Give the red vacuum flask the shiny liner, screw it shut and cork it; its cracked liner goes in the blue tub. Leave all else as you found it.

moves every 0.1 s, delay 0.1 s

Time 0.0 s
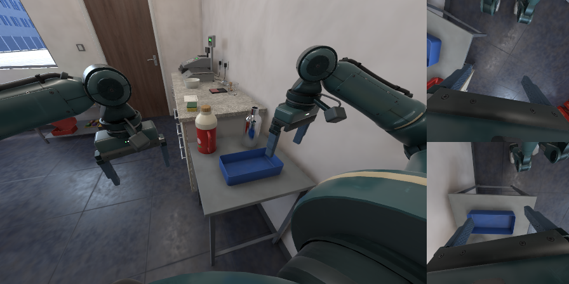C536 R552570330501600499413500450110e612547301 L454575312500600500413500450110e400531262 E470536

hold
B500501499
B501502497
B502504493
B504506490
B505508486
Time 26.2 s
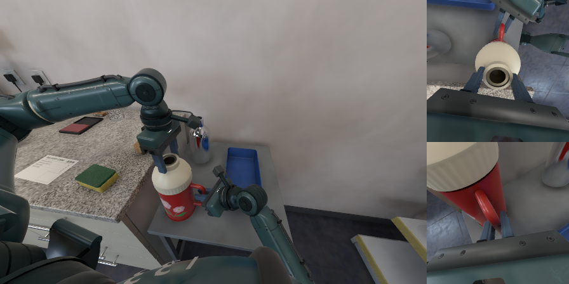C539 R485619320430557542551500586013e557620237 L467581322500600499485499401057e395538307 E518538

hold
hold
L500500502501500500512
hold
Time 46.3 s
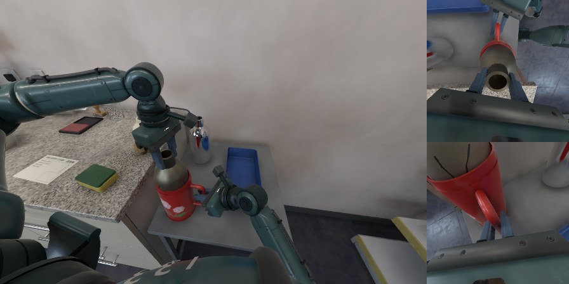C539 R485619320429557542551500586013e557620238 L467573321500600500459500409045e395530305 E518538

L501443500e509477501
L500443500e509474498
L501444501e510466493
L505448507e513461491
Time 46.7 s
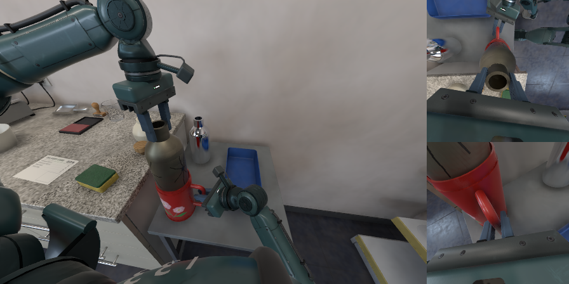C539 R485619320429557542551500586013e557620237 L467549321500600499459499409045e399518304 E518538

L511455515e519460491
L522469527e528462496
L532483537e538469504
L539495540e544481513
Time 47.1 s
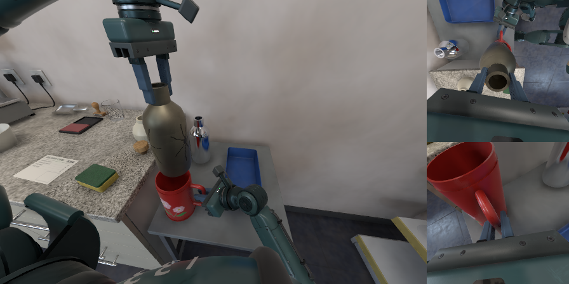C539 R485619320430557542551500586013e557620238 L474532329500600499459500409045e411502303 E518538

L542502537e547491518
L545508533e548497519
L547513529e549501517
L548518525
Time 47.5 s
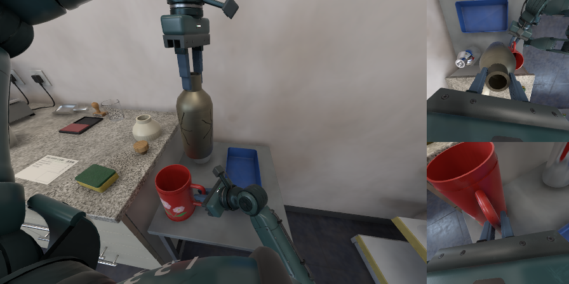C539 R485619320429557542551500586013e557620237 L492533344500600500459500409045e432499310 E518538

L549521521
L549525517
L548529513
L545534509
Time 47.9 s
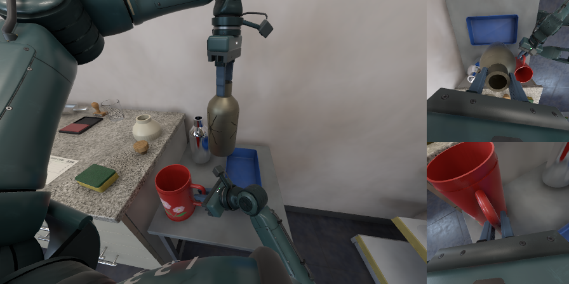C539 R485619320429557542551500586013e557619237 L513542353500600500459500409045e453504315 E518538

L542538506e538518505
L535540502e531518504
L527539500e522520505
L516532500e511519506
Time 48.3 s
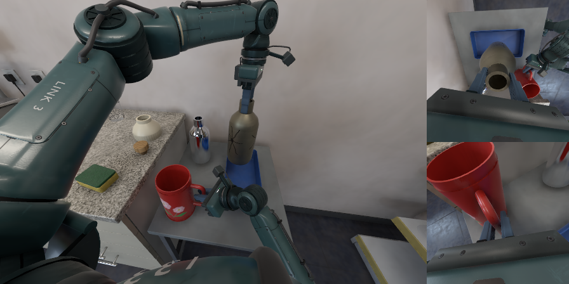C539 R484619320429557542551500586013e557620237 L529558355500600500459500409045e466512317 E518538

L507522500
L502510499
L500503499
hold
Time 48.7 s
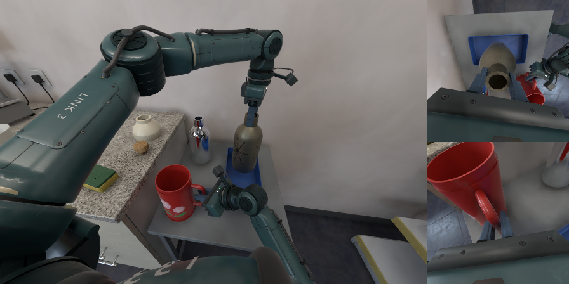C539 R485619320429557542551500586013e557620237 L532566355500600500459500409045e467516319 E518538

hold
L500508500
L500519500
L500531500
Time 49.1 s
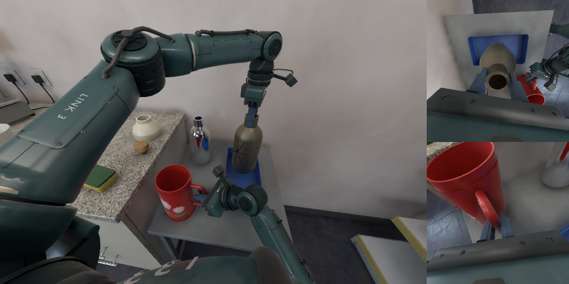C539 R485619320429557542551500586013e557620237 L532569355500600500459500409045e466518320 E518538

L500535500
L500531500e499511504
L499522500
L500515499
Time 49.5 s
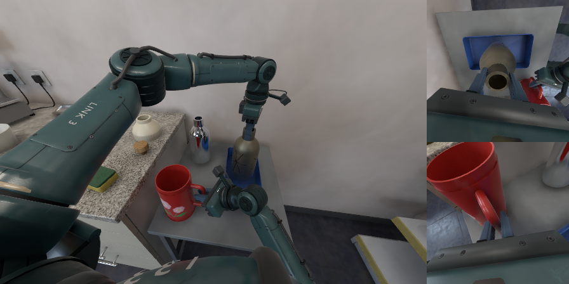C539 R485619320429557542551500586013e557620237 L532583355500600500459500409045e465523322 E518538

L500511500
L500505500
hold
hold
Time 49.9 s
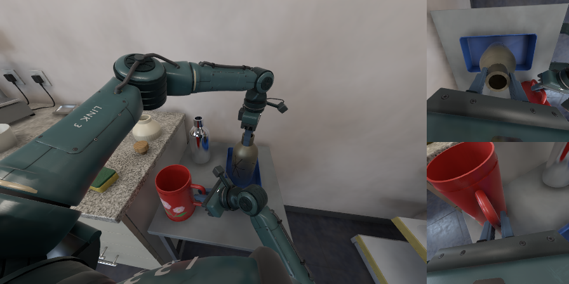C539 R485620320429557542551500586013e557620237 L532587355500600500459500409045e465524322 E518538

hold
L500501500500500500521
hold
hold
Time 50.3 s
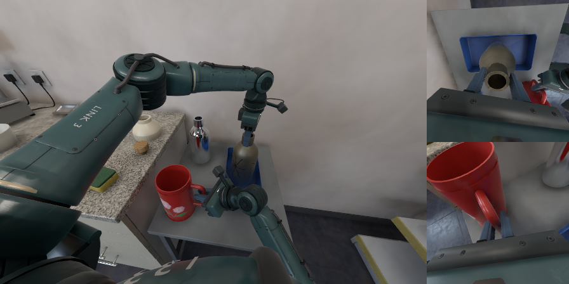C539 R485620320430557542551500586013e557620237 L532587355500600500459500409059e465525322 E518538

hold
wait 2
L500495500
L500485500
L496476503500500500503
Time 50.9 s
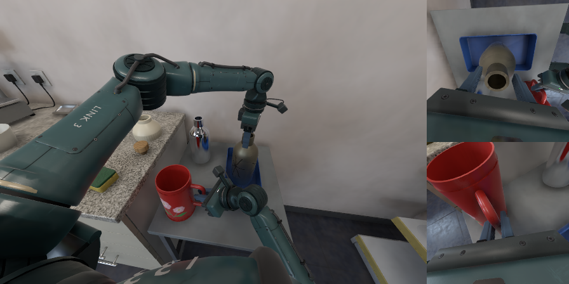C539 R485620320429557542551500586013e557620237 L532585355500600500459500409066e465523322 E518538

L488472508
L477476517
L466485525e480493501
L459493529
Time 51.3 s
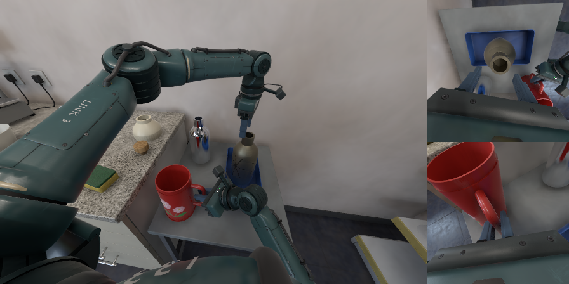C539 R485619320430557542551500586013e557620238 L525575360500600500459500409069e459520322 E518538

L458495530
L458496530
L457497530
L458498530
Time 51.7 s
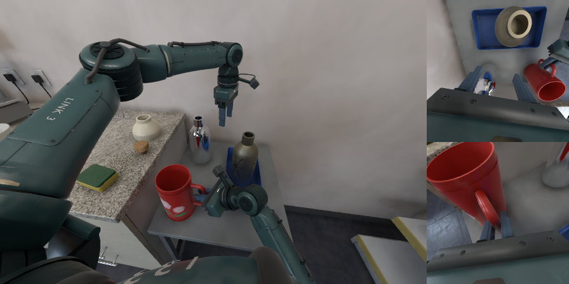C539 R485619320430557542551500586013e557619238 L507573373501600500459500409069e450521323 E518538

L458498530e490503501
L460500528e493502501
L464501526
L472506520500500501500
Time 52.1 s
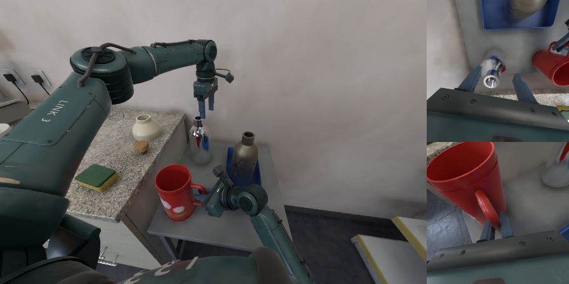C539 R485619320430557542551500586013e557619238 L490572385501600500459500409069e447523324 E518538

L482508513
L491507506
L497503503
hold
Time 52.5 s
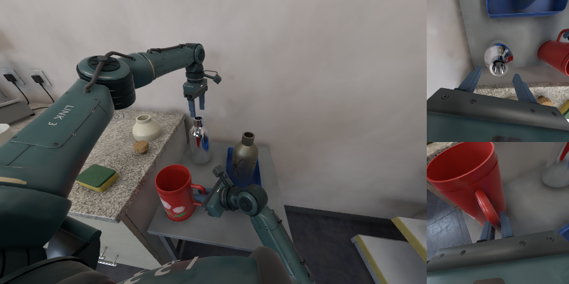C539 R485619320430557542551500586013e557620237 L483575390500600500459500409069e447526325 E518538

hold
hold
L502509497500500500491
L504518495
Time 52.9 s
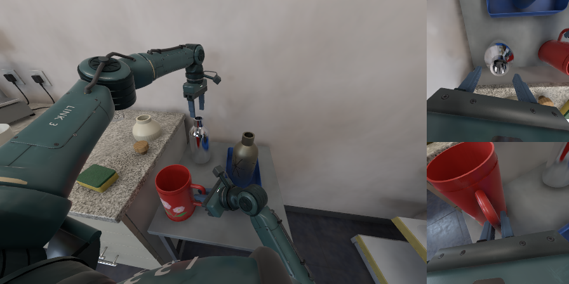C539 R485619320430557542551500586013e557620238 L483575390500600500459500409069e446526325 E518538

L502524497
L501525499
L500520500
L500513500
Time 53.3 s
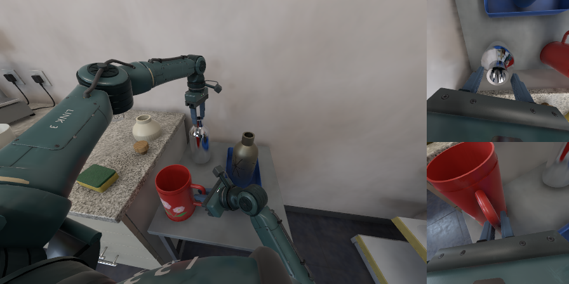C539 R485619320430557542551500586013e557620237 L484585389500600500459500409060e444530326 E518538

L500506500
hold
hold
L500500500500500500479
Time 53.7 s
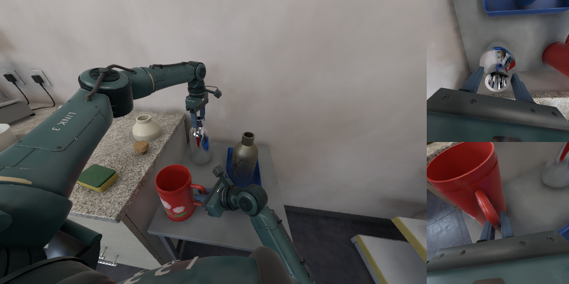C539 R485619320430557542551500586013e557620237 L484588389500600500459500409060e444531326 E518538

hold
hold
hold
hold
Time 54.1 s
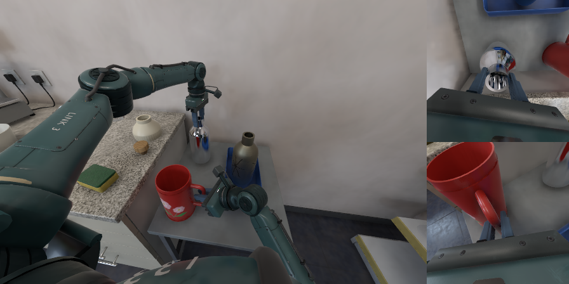C539 R485619320430557542551500586013e557620237 L484588389500600500459500409045e443531326 E518538

hold
L500489500500500500493
L498476498500500500504
L492461491e487476493
L485452483
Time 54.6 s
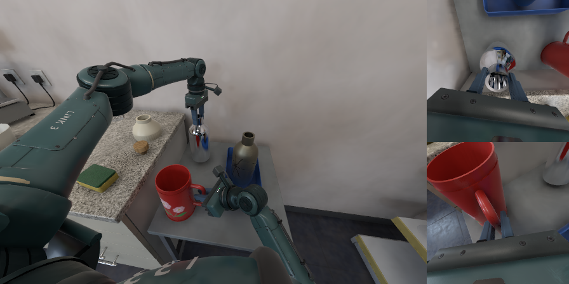C539 R485619320429557542551500586013e557620237 L483581388500600499459499409045e442526325 E518538

L482450478
L482452475
L483453472
L483454470e472477482
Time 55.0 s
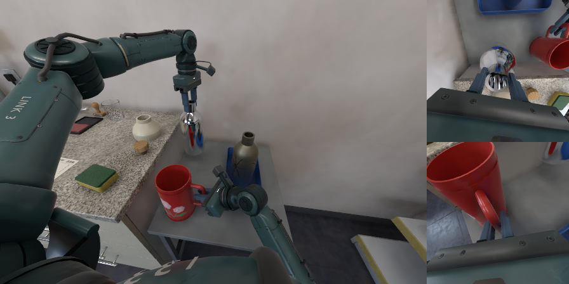C539 R485619320429557542551500586013e557619237 L475561379500600500459500409045e429515319 E518538

L484457467e473479481
L485460464e473483480
L487463460e474486480
L488465458e475488480
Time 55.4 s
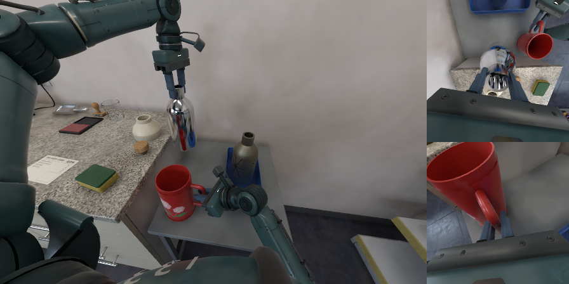C539 R485619320429557542551500586013e557620237 L468543364500600500459500409045e417508311 E518538

L491470454e475491479
L493476450e476489476
L497484447e477489475
L501493446500499500500e479493478
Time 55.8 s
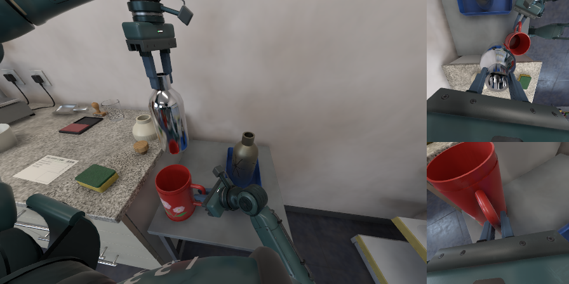C539 R485619320430557542551500586013e557619237 L465532343500600500459500409045e407503301 E518538

L505505450e482500484
L508513457e486503490
L507515471e491504495
L505514484e495503498
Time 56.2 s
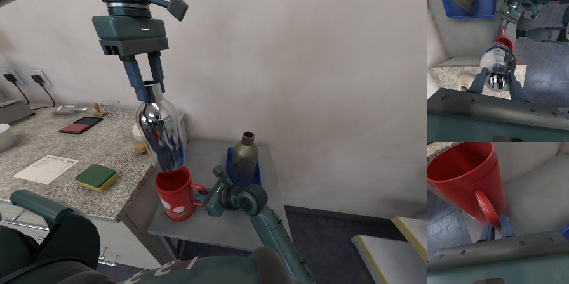C539 R485619320430557542551500586013e557620237 L466535324500600501459500409045e401504296 E518538

L503508494
hold
hold
L500500500
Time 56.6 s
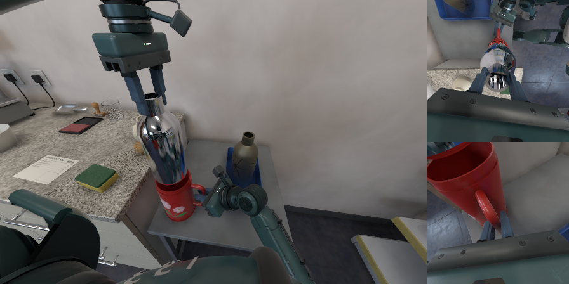C539 R485619320430557542551500586013e557620237 L467538321500600500460500408045e400504296 E518538

hold
L500500500
L500505500
L500512500
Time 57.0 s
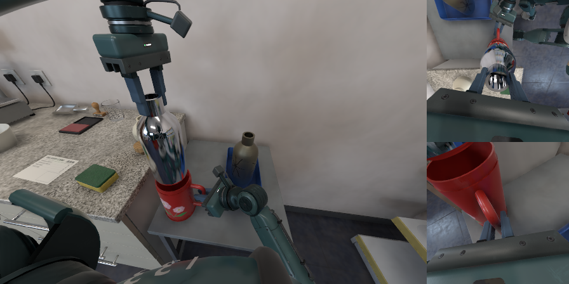C539 R485619320430557542551500586013e557620237 L467539321500600500460500409045e400505296 E518538

L500517500
L500520500
L500529500
L500540500
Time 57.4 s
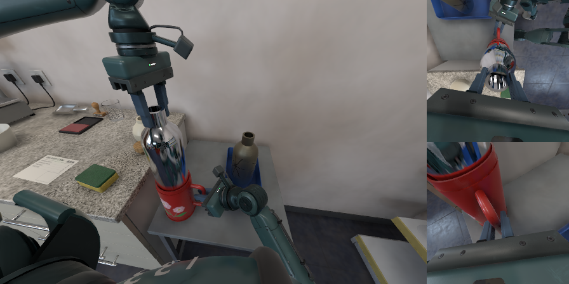C539 R485619320430557542551500586013e557620237 L467549321500600500460500408045e398509297 E518538

L500548500e493515504
L500551500e494516505
L500551500e496517507
L500548500499501500500e498515507
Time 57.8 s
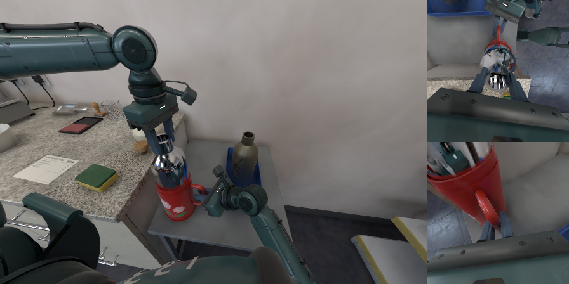C539 R485619320430557542551500586013e557620237 L467571321500600501460501408045e396516300 E518538

L500538499e500511506
L500526499e499507504
L500517500
L500512500
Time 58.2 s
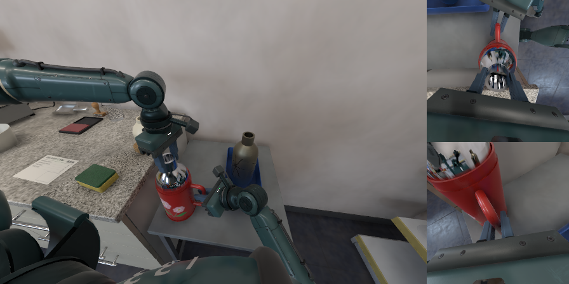C539 R485619320430557542551500586013e557620237 L467584321500600500459500409045e396520302 E518538

L499506500
hold
hold
hold
L500501500500500500521
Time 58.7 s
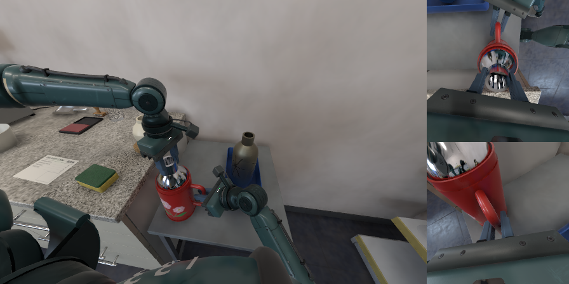C539 R485619320430557542551500586013e557620237 L467586321500600500459500409045e395521302 E518538

hold
hold
hold
hold
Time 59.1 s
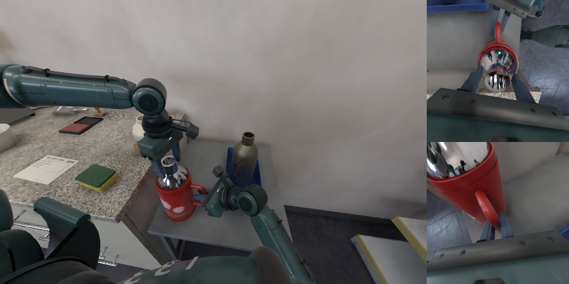C539 R485619320430557542551500586013e557620237 L467586321500600500459500409066e395521302 E518538

hold
L500494500
L500485500
L498475504500498500512
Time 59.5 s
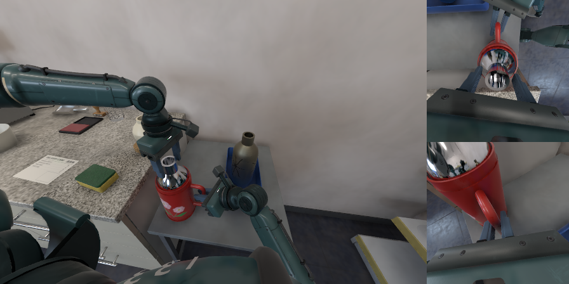C539 R485619320429557542551500586013e557620237 L467583321500600500459500409066e395520302 E518538

L494467510500494500500
L487470519500489500500
L480480530501485500500
L475490537500482500500e495501495
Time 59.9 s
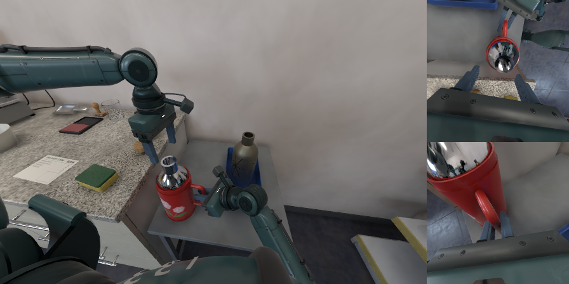C539 R485619320429557542551500586013e557620238 L462571329500600500473500404078e393519299 E518538

L473494539500481501500
L474495539500482501500
L474496539501482500500
L474497539501482500500
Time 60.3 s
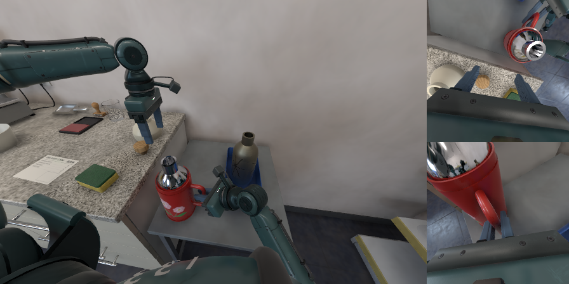C539 R485619320429557542551500586013e557620237 L451569346500600500500500400078e393520299 E518538

L473498539500482500500
L474498539500482501500
L474498539501482501500e511495509
L475499539501482500500e513495510
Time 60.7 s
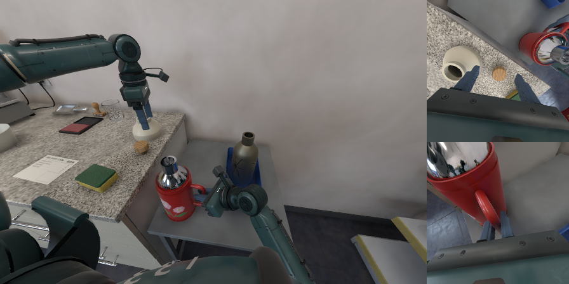C539 R485619320429557542551500586013e557620237 L440568362500600500527500404078e396519302 E518538

L474500539501481500500e515497512
L475502537501482500500
L478503534501484501500
L483505527501488501500
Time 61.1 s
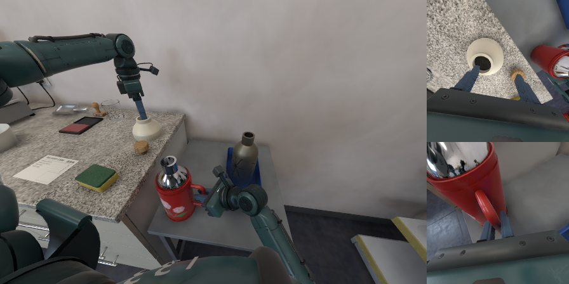C539 R485619320429557542551500586013e557620237 L429569378500600500552500414078e403519308 E518538

L490508518500491500500e510510511
L495508509500495500500
hold
hold
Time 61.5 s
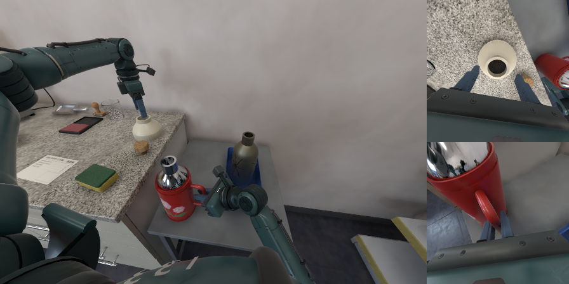C539 R485619320429557542551500586013e557620237 L426571383500600500559500419078e406522311 E518538

hold
hold
L500507501
L500514501500500500496
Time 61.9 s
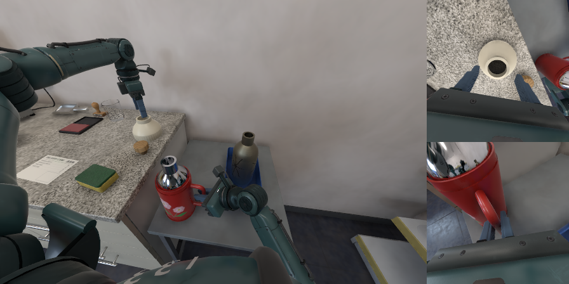C539 R485619320429557542551500586013e557620238 L426572383500600500559500419078e406522311 E518538

L500518501
L500517501
L500513500
L500509500
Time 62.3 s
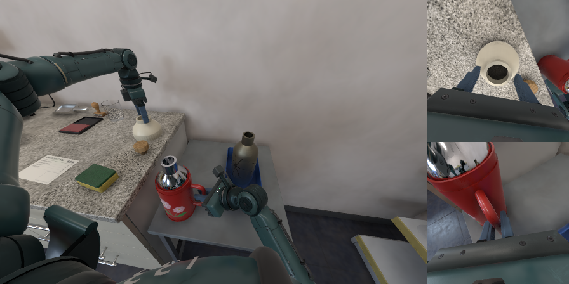C539 R485619320429557542551500586013e557620237 L426579384500600500559500419074e405525312 E518538

hold
hold
L500500500500500500470
hold
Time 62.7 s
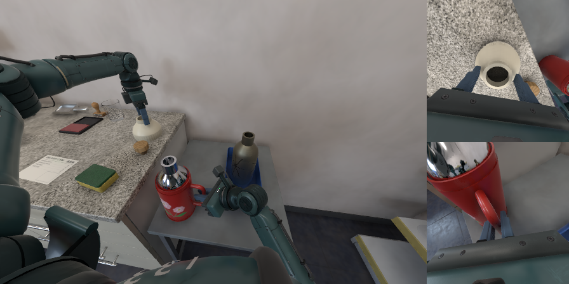C539 R485619320429557542551500586013e557620237 L426580384500600500559500419068e405525312 E518538

hold
hold
hold
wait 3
L500489500500501500500
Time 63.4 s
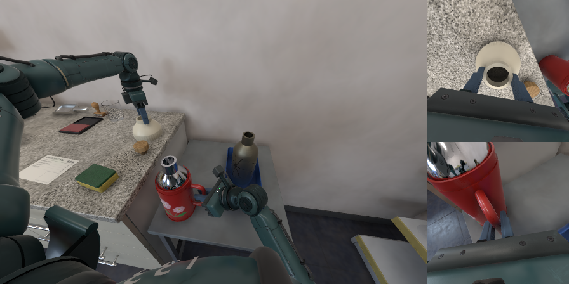C539 R485619320429557542551500586013e557620237 L426580384500600500559500419058e405525312 E518538

L501476498500502500500
L507463490500507500500
L513456481500511500500e495481489
L519458472500513500500e491481485
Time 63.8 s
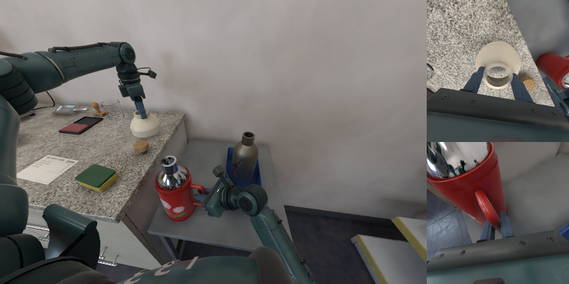C539 R485619320429557542551500586013e557619237 L428569381500600500553500415058e404520309 E518538

L523465465500513500500
L527472460499513500500
L529477458499514500500
L530483456499514500500
